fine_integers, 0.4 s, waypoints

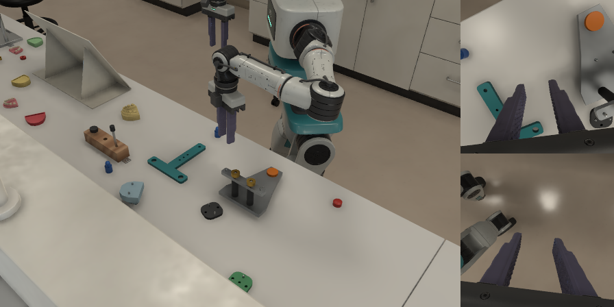R 321 -179 168, 0 0 -100, 72 -70 0, 49. L 315 365 126, -1 1 -100, -51 86 1, 36. Base. Camera 372 1502 966, -5 -78 -62, -100 5 1
32085,-17887,16817,28941,12203,-13,4902,31450,36517,12611,8210,-30282,-163,3628,0,0,0

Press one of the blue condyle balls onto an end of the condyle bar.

32091,-17897,16809,28951,12206,-10,4902,33114,25130,10114,1055,-31375,-20,3628,6,-1,-1
